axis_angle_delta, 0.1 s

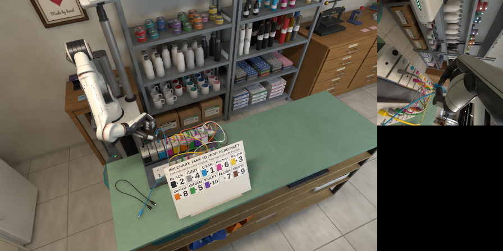R 447 245 1087, 28 74 -61, -94 34 -2, 0, tips 26 51 156, 27 78 157, 9 64 89, -14 61 79, -32 59 72. Base. Camera 1255 184 1960, -66 20 -73, 36 93 -7

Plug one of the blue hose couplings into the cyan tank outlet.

position: -0.5 0.5 -2.3; rotation: -0.15 0.34 0.93 1.2; thumb: 0.4 2.4 -1.4; index: 0.4 -2.3 -1.5; middle: 0.0 0.0 0.0; ring: 0.0 0.0 0.0; little: 0.1 0.0 0.0
base: 0.0 0.0 0.0
